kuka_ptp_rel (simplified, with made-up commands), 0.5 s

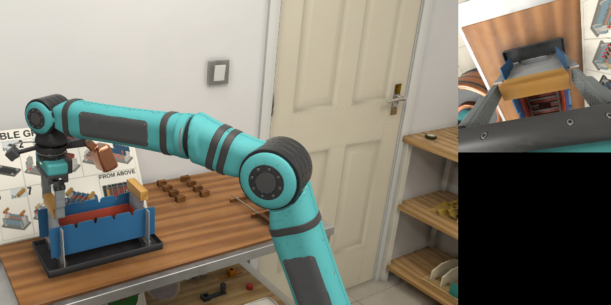R joints -37 19 73 1 87 124, 690 476 167, 0 3 -100, 100 5 0, 108. Camera -498 699 742, 81 -48 -35, -50 -87 6

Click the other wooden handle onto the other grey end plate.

PTP_REL {A1 3.07, A2 -2.86, A3 -1.72, A4 -0.06, A5 4.75, A6 -15.78}
GRIP(83.3)
